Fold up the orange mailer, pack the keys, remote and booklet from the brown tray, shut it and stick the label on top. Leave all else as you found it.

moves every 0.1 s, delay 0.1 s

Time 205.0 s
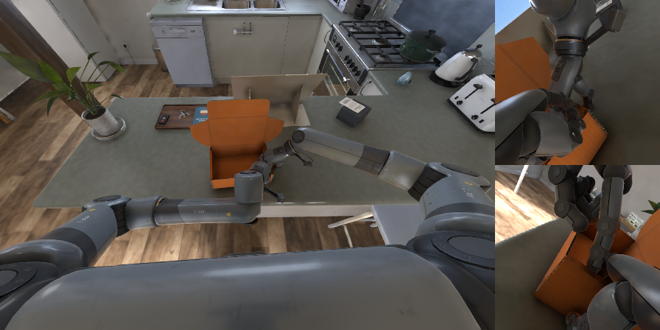C557 R522655343486599499401486494008t517538620i525562624m506563624r486564621e604578285 L514640321504600507471508405000t535422594i530386619m506460565r487463559e416599275 E496557

Li497527507
Li497527506
Li497527506
hold
Rt499498500i500504500m500504500r500502499 L498516498i497527506
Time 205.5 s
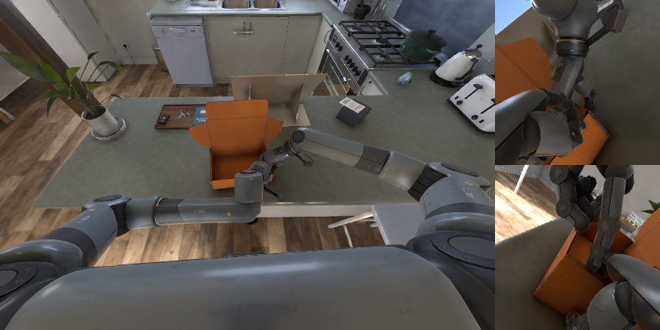C557 R522655343486599499401486494008t517538620i525562624m506563624r486564620e604578285 L514640321504600507472508404000t535422594i530388620m506460565r487463559e416599275 E496557

Rt499487502i501509500m500510500r499506500 L498509498
Rt499482503i501509500r499508500 L498500498i497528506e504495509
Rm500506501r499508501 L500490497e504493511
Ri500503501 L496482498i498521502e501492509
Rt500493502r500502501 L489471500497503502500e492489507
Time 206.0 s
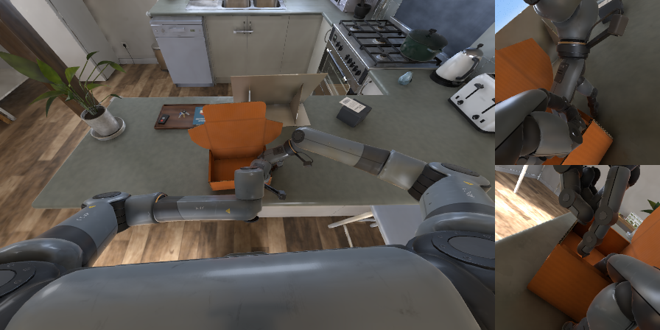C557 R522655343486599498401486494030t517525622i526571624m506572624r485571620e604578284 L513636320502600503472503404000t535422594i528408625m506460565r487463559e416598276 E496557

R500498500 L478468503499505501500i501488498e478485502
R500489500t500494502 L463478504500508500500i502483498e461481489
R500479501500499499500t500498500 L452488506501510499500i502483497e448475477
R499475504501498494500t500501500 L448493505502511499500i501488497e446469471
R498472506501498491500t500503499e501479512 L447493505502511499500i501491497
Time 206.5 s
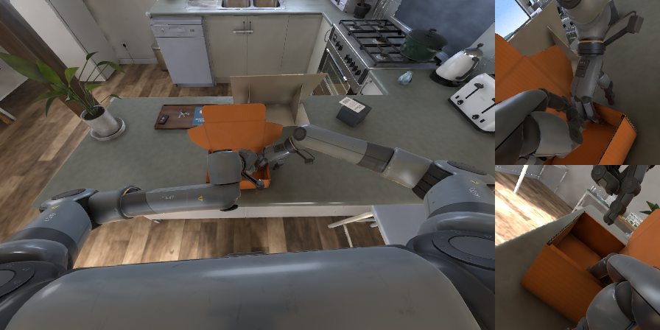C557 R522650343487599498401487494038t516518624i526573625m506573625r485574621e605575284 L498624321501600502461502408000t535423594i529399624m506460565r487463559e400589272 E496557

R498465504501499492500 L447493505502511498500
R501462501501501495500 L448493506502511498500
R508465499500506499500 L449493506502510499500
R514471497500511503500 L455494505502509500500i500499500
R517479496500515505500 L476497502501505500500
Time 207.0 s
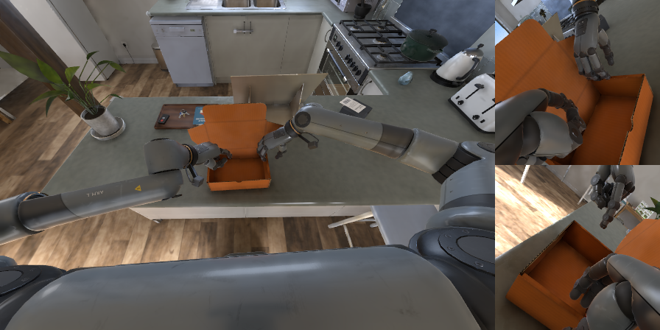C557 R524631344498600500400498496035t517521623i526573625m506573625r485574621e609564286 L469620324505600506443508418000t535423594i529391621m506460565r487463559e377564253 E496557

R517485497500514505500
R510493499500508503500 L500500501
hold
hold
hold
